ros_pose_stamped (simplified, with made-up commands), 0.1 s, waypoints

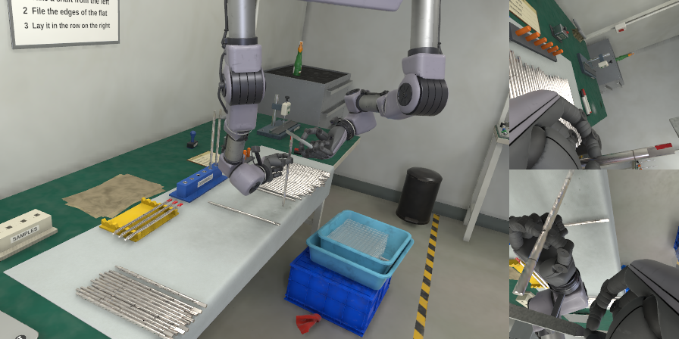R 162 -47 271, -8 98 19, -32 15 -93, 0, tips 15 34 109, 21 52 110, 5 45 62, -12 43 55, -28 40 51. L 252 -61 185, 14 -97 19, -95 -8 30, 0, tips 15 -38 108, 21 -53 109, 5 -45 63, -12 -43 56, -28 -40 51. Base. Camera -938 417 646, 89 -27 -38, -24 -96 11
right_pose: {position: {x: 0.1623, y: -0.0465, z: 0.2706}, orientation: {x: -0.632, y: 0.074, z: 0.153, w: 0.756}}
right_gripper: {position: 0.0000}
right_thumb: {thumb_x: 0.0153, thumb_y: 0.0339, thumb_z: 0.1089}
right_index: {index_x: 0.0213, index_y: 0.0517, index_z: 0.1100}
right_middle: {middle_x: 0.0050, middle_y: 0.0446, middle_z: 0.0624}
right_ring: {ring_x: -0.0118, ring_y: 0.0430, ring_z: 0.0554}
right_little: {little_x: -0.0277, little_y: 0.0399, little_z: 0.0512}
left_pose: {position: {x: 0.2518, y: -0.0611, z: 0.1848}, orientation: {x: 0.539, y: -0.338, z: 0.500, w: 0.588}}
left_gripper: {position: 0.0000}
left_thumb: {thumb_x: 0.0146, thumb_y: -0.0377, thumb_z: 0.1080}
left_index: {index_x: 0.0214, index_y: -0.0534, index_z: 0.1094}
left_middle: {middle_x: 0.0050, middle_y: -0.0448, middle_z: 0.0630}
left_ring: {ring_x: -0.0118, ring_y: -0.0428, ring_z: 0.0561}
left_little: {little_x: -0.0277, little_y: -0.0401, little_z: 0.0511}
base: {forward: 0.0000, left: 0.0000, turn_left: 0.000}

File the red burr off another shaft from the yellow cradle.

right_pose: {position: {x: 0.1738, y: -0.0389, z: 0.2699}, orientation: {x: -0.612, y: 0.093, z: 0.138, w: 0.773}}
right_gripper: {position: 0.0009}
right_thumb: {thumb_x: 0.0193, thumb_y: 0.0516, thumb_z: 0.0998}
right_index: {index_x: 0.0203, index_y: 0.0357, index_z: 0.0979}
right_ring: {ring_x: -0.0117, ring_y: 0.0430, ring_z: 0.0563}
right_little: {little_x: -0.0274, little_y: 0.0400, little_z: 0.0521}
left_pose: {position: {x: 0.2528, y: -0.0610, z: 0.1786}, orientation: {x: 0.540, y: -0.338, z: 0.501, w: 0.586}}
left_thumb: {thumb_x: 0.0185, thumb_y: -0.0533, thumb_z: 0.1001}
left_index: {index_x: 0.0204, index_y: -0.0374, index_z: 0.0973}
left_ring: {ring_x: -0.0117, ring_y: -0.0429, ring_z: 0.0561}
left_little: {little_x: -0.0275, little_y: -0.0402, little_z: 0.0511}
base: {forward: -0.0002, left: 0.0001, turn_left: 0.000}
